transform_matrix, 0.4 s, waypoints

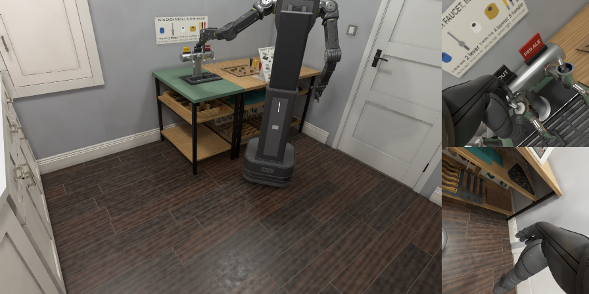R 163 -300 722, -7 -18 -98, 99 13 -10, 81, tips 13 -10 103, 18 89 104, 3 90 105, -11 90 102, -24 88 86. L 201 714 988, 4 -4 -100, -71 -71 0, 19, tips 14 -17 91, 14 -61 91, 5 -37 62, -9 -35 55, -18 -33 50. Base. Camera -1979 40 1515, 82 17 -55, 24 -97 5
right matrix: -0.144 0.987 -0.071 0.163 0.975 0.129 -0.184 -0.300 -0.172 -0.095 -0.980 0.722; gripper: 0.081; thumb: 0.013 -0.010 0.103; index: 0.018 0.089 0.104; middle: 0.003 0.090 0.105; ring: -0.011 0.090 0.102; little: -0.024 0.088 0.086
left matrix: 0.705 -0.708 0.043 0.201 -0.707 -0.706 -0.044 0.714 0.062 0.001 -0.998 0.988; gripper: 0.019; thumb: 0.014 -0.017 0.091; index: 0.014 -0.061 0.091; middle: 0.005 -0.037 0.062; ring: -0.009 -0.035 0.055; little: -0.018 -0.033 0.050
base: 0.000 0.000 0.000

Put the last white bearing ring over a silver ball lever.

right matrix: -0.144 0.987 -0.071 0.163 0.975 0.129 -0.183 -0.300 -0.171 -0.095 -0.981 0.722
left matrix: 0.704 -0.708 0.043 0.200 -0.707 -0.706 -0.045 0.713 0.062 0.002 -0.998 1.032; index: 0.013 -0.061 0.091; ring: -0.009 -0.034 0.055; little: -0.017 -0.033 0.049
